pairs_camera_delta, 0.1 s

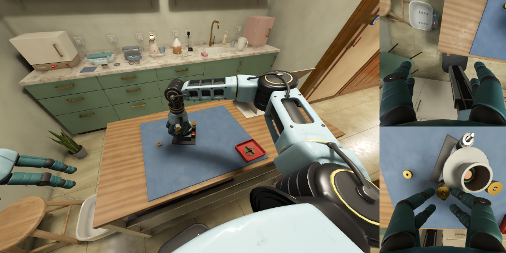R -52 24 616, -1 68 73, 93 -27 26, 28, tips 18 -22 131, 19 23 131, -19 22 131, -19 -22 131. L -329 135 262, 0 69 73, 88 -34 33, 112, tips 19 66 131, 19 -66 131, -19 -66 131, -19 66 131. Base. Head -28 47. Camera 579, 0 -69 -73

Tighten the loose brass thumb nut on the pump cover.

R: position x=+0 y=+0 z=+0 rotation rx=+0.0 ry=+0.3 rz=+0.3 grip=-7 thumb thumb_x=+0 thumb_y=+6 thumb_z=+0 index index_x=+0 index_y=-6 index_z=+0 middle middle_x=+0 middle_y=-5 middle_z=+0 ring ring_x=+0 ring_y=+5 ring_z=+0 | L: position x=+0 y=+0 z=+0 | base forward=+0 left=+0 turn_left=+0.0 | head pan=+0.2 tilt=+0.0
